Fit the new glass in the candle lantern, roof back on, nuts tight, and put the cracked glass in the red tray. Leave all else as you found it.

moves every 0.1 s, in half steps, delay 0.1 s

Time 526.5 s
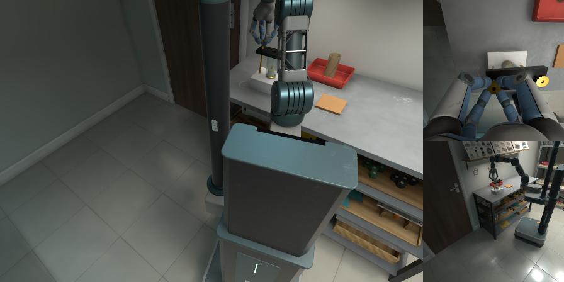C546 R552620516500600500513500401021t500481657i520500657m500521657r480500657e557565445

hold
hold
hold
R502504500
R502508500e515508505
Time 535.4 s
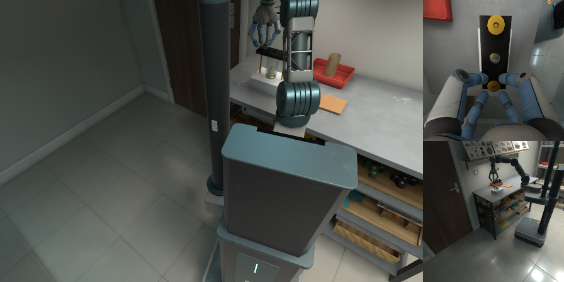C546 R552622516500600500404500472038t500472657i528500658m500529658r471500658e562567447

R500500500500384500500
R500498500500384500500
R500500500500382500500
R498502500500382500500
R502506500500404500500
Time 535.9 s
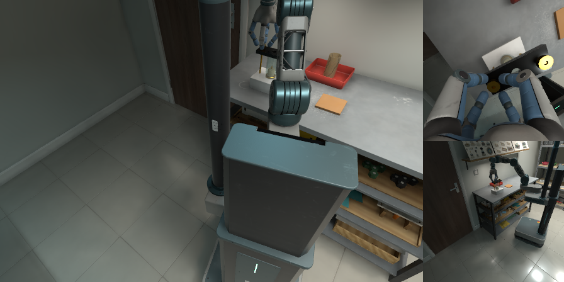C546 R552623516500600500479500402038t500472657i528500658m500529658r471500658e559566448

R502510500500450500500
R500512500
hold
hold
hold
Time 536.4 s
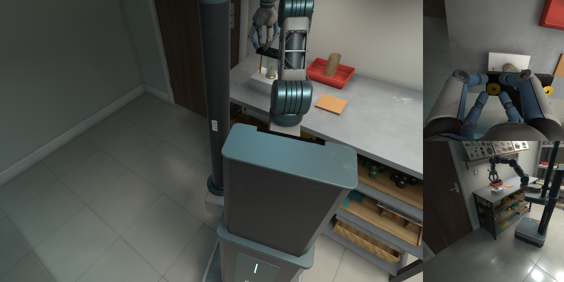C546 R552625516501600500523500403038t500472657i528500658m500529658r471500658e561569450

hold
hold
hold
Rt500508500i491500500m500491500r509500500
Rt500502500i496500499m500496499r504500499
Ri498500500m500498500r502500500
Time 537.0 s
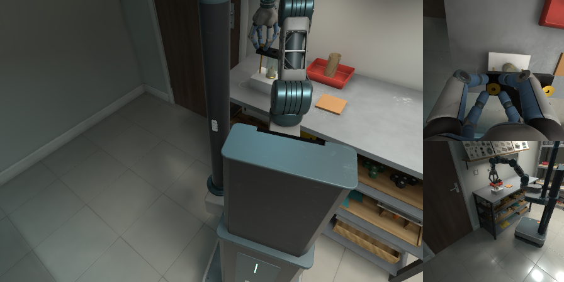C546 R552625516500600500522500402031t500475657i525500658m500526658r475500658e561569450

Rt500505500i494500500m500494500r506500500
Rt500504500i495500500m500495500r505500500
Rt500505500r505500500
Ri496500498m500496498r504500498
Rt500508497i487500494m500487494r514500494
Rt500513493i478500488m500478488r522500488
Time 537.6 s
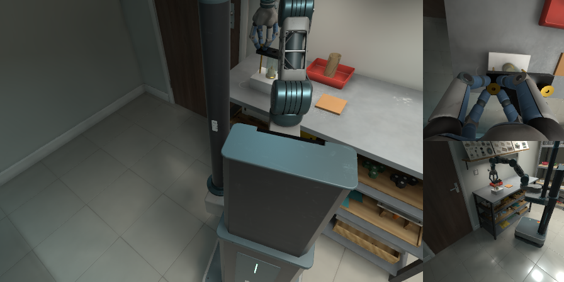C546 R552625516500600500522500402024t500478658i521500658m500522658r478500658e561568450

Rt500515491i475500486m500475486r526500485
R502500500500514500500r525500486
R502500500500556500500t500514493
R502498500500596500500
R500498500500612500500
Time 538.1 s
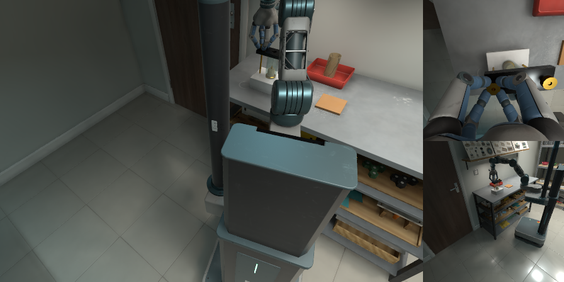C546 R552625516500600500496500400021t500480656i520500657m500520657r480500657e561569450

R500500500500616500500
R500500500500616500500
R500500500500616500500
R500500500500616498500
R500500500500616498500
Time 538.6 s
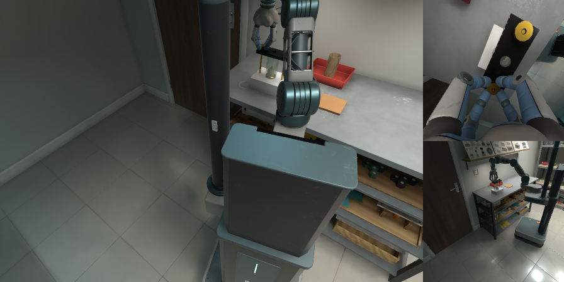C546 R552625516500600500411500455021t500480656i520500657m500520657r480500657e563568448

R500500500500616500500
R500500500500616500500
R500500500500616500500
R500500500500616500500
R500500502500616500500e497506495
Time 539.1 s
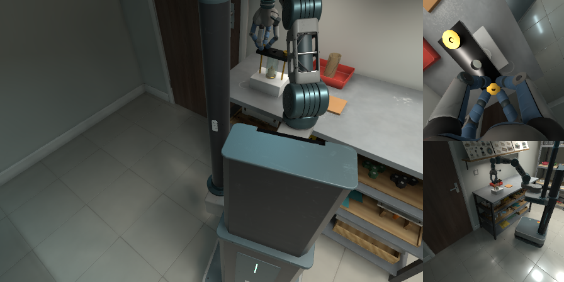C546 R552625516500600500417500556021t500480656i520500657m500520657r480500657e564568446

R500500502500614500500e500512500
R500500502500614500500
R500500502500616500500
R500500502500616500500
R500500502500614500500
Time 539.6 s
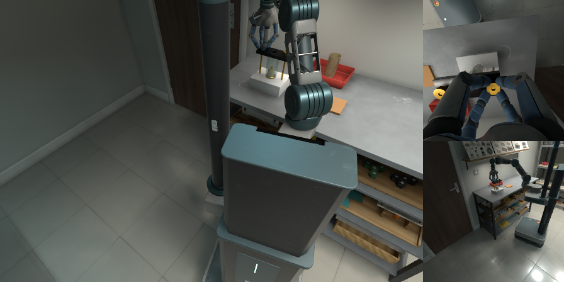C546 R551625516500600500508500600021t500480656i520500657m500520657r480500657e562569445

R500500502500614500500
R500500502500616498500
R500500502500616498500
R500500502500616498500
R502500502502614498500
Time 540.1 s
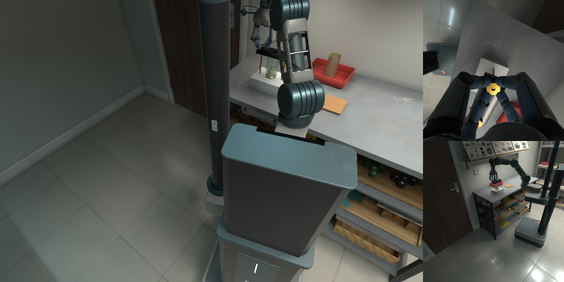C546 R551625516500600499591501542021t500480657i520500657m500520657r479500657e555569448

R502500502500614498500
R502500502500616498500
R500500502500616498500
R502500500500614498500
R502500500500614498500
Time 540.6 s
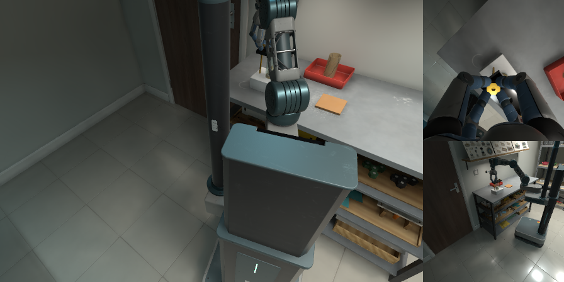C546 R552625516500600500581500441021t500480656i520500657m500520657r480500657e547569451

R500500500500616498500
R500500500502616498500
R500500500502616498500
R502500500500602498500
R500500500500560500500
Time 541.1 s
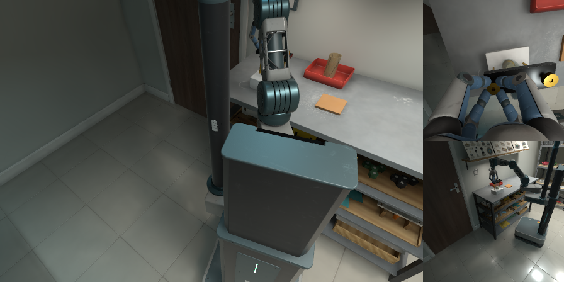C546 R552625516500600500490500401021t500480656i520500657m500520657r480500657e542569452

hold
R500500500500502498500
hold
R500500500500500500500
hold
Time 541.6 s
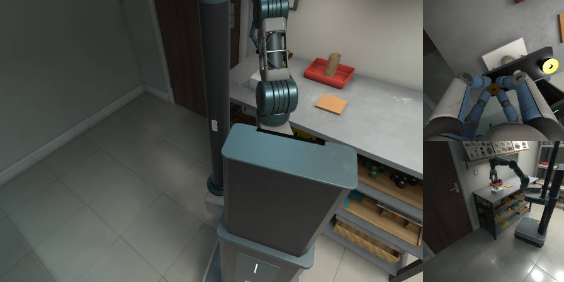C546 R552625516500600500473500404021t500480657i520500657m500520657r480500657e542569452

Rt500512494i478500488m500479489r522500488
Rt500506497i490500495m500490495r511500495
Rt500499500i501500500m500501500r499500500
Rt500497500i503500500m500503500r497500500
Rt500496500i505500500m500505500r496500500
Rt500494500i508500500m500507500r493500499
Rt500493500i508500500m500508500
Rt500493501i508500501m500507501r496500500
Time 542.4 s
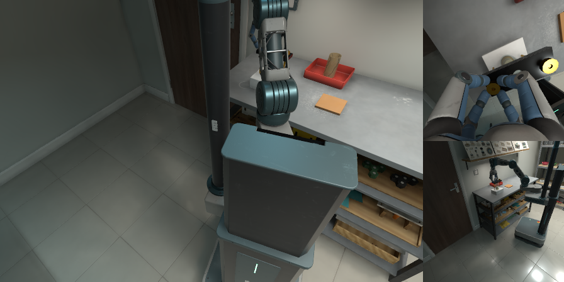C546 R552625516500600500473500404030t500475657i524500657m500524657r475500658e542569452

R500500502500498500500t500494501m500505501r499500500
R500496502500466500500t500498501i500500499m500501500r501500500
R502488500500422500500t500505498i490500497m500491497r508500497
R502486500500392500500t500512496i481500493m500482493r517500493
R502490498500384500500t500516493i476500489m500476489r522500489
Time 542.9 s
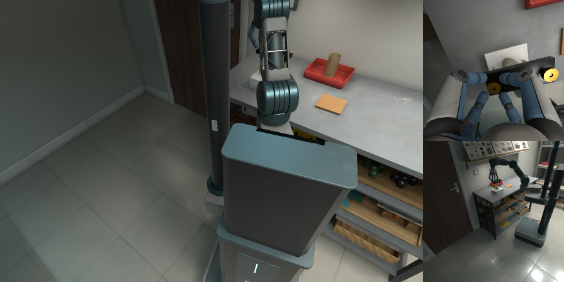C546 R551624516500600500499500400040t500470657i529500657m500529657r473500657e543568450

R500494500500384500500t500497502i506500503m500505503r494500503
R502498502500386502500t500492504i514500506m500514506r486500506
R502498502500386502500t500489505i517500507m500517507r484500507
R502498502500384502500t500496502i509500503m500508503r492500503
R500496500502384502500t500499500i502500500m500502500r498500500
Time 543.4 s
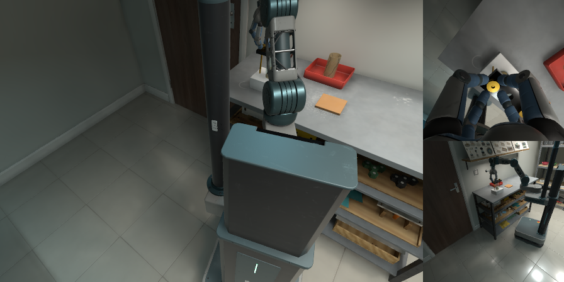C546 R552623516501600499587499450036t500472657i527500657m500527657r473500657e548566448

R500498500500386502500
R502498500500386502500i498500499r501500499
R500496502500384500500
R500496502500384502500e532502493
R500496502500386502500
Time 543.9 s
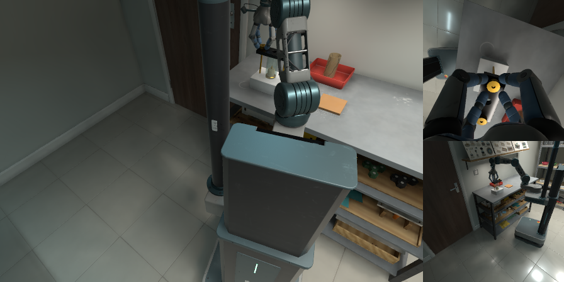C546 R552623516501600500585500552038t500471657i529500657m500529657r471500657e555566445

R502496502500386502500
R502492502500386500500
R502496502500386500500e510502504
R502502500500386500500
R496504497500384500500
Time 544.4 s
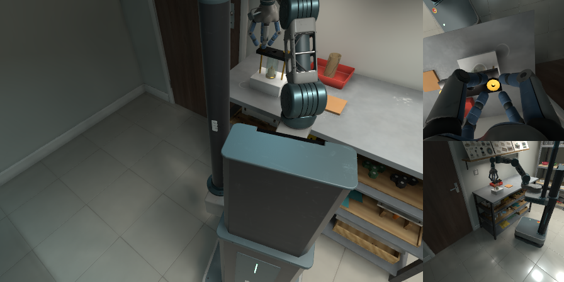C546 R552622516500600500497500600038t500471657i529500657m500529657r471500657e562567446

R500502498500384500500
R504502501500386502500
R498502500500386502500
R496500499500384500500
R502498498500384500500
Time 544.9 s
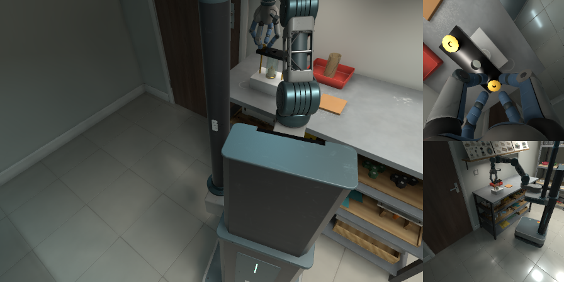C546 R551623516500600500411500546038t500471657i529500657m500529657r471500657e561566446

R502500500500386500500
R498500500500386500500
R500498500500384498500
R502498500500384500500
R502500500500384500500
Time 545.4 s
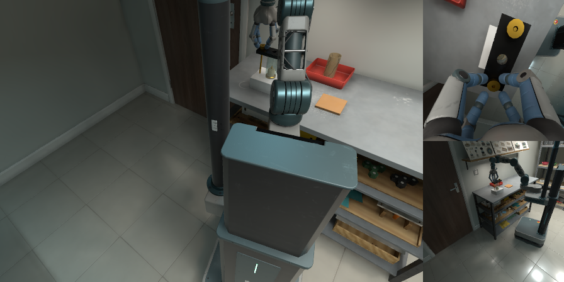C546 R552623516500600500416500445038t500471657i529500657m500529657r471500657e559566448

R498500500500384500500
R502498500500386500500
R500502500500388500500
R498506502500418500500
R500512502500462500500
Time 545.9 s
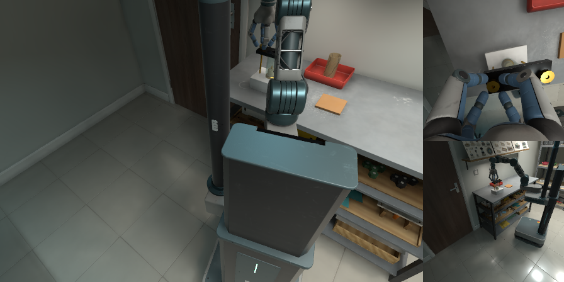C546 R552623516500600500506500400038t500471657i529500657m500529657r471500657e558566448

R502510500
hold
hold
R498502500
hold
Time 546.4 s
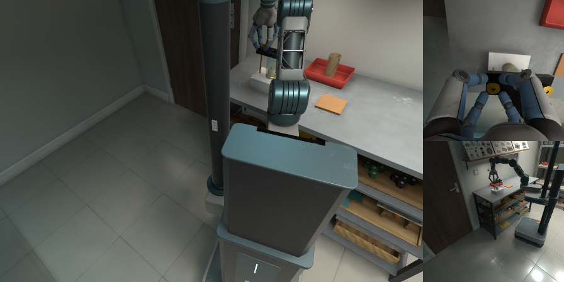C546 R552624516500600500523500403038t500471657i529500657m500529657r471500657e560568450

hold
Rt500508500i492500500m500492500r508500500
Rt500511500i488500500m500489500r511500500
Rt500511500m500489500r511500500
Rt500503498i494500497m500494497r506500497
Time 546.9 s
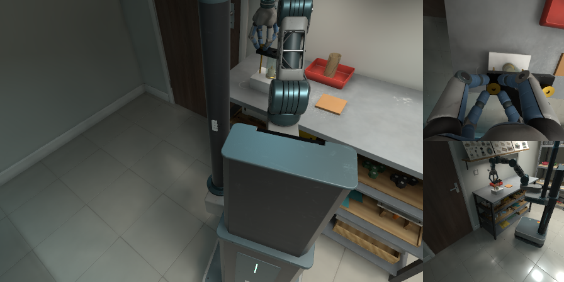C546 R552625516500600500522500403028t500477657i523500657m500524658r476500657e560568450

Rt500509494i483500490m500482490r517500490
Rt500517489i472500482m500471482r528500482
R500498500500514500500t500518489i471500481m500470481r530500481
R500498498500556500500r529500482
R500498498502596498500t500516491
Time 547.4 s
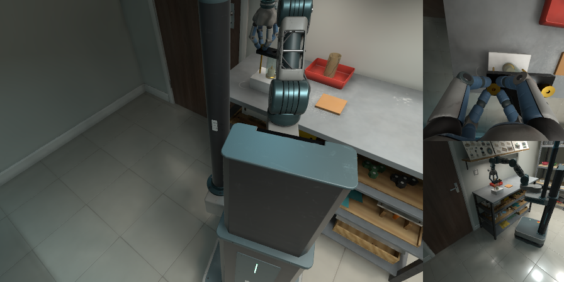C546 R552625516500600499519499402022t500481656i520500656m500521657r479500656e560568450

R500496498502612498500
R500496498500616500500
R500498500500618502500
R500498500500616500500
R500496500500616500500
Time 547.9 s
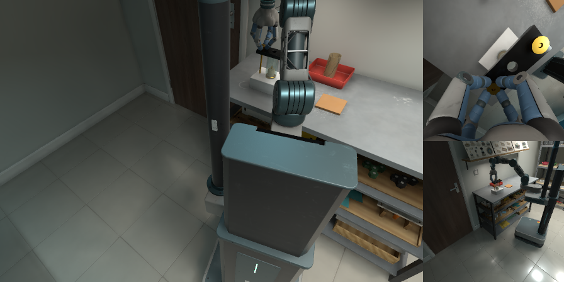C546 R552625516500600500430500429021t500480655i520500656m500521656r479500656e562568450

R500498500500616500500
R500498500500616498500
R500498500500616498500
R500498500500616500500
R500498500502616500500
